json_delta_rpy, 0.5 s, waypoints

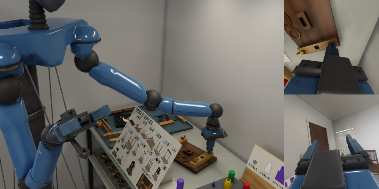R 528 -278 581, 80 -11 59, -14 -99 0, 94. L 626 529 74, 0 0 -100, 69 72 0, 3. Base. Camera 983 -799 943, -47 79 -40, 85 52 3

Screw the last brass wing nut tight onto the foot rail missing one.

{"right": {"position": {"x": 0.1, "y": 0.2, "z": 0.0}}, "left": {"position": {"x": 0.2, "y": 0.0, "z": -0.4}, "rotation": {"roll": -0.3, "pitch": 0.2, "yaw": -63.5}, "grip": 0.00}, "base": {"forward": 0.1, "left": 0.0, "turn_left": 0.0}}
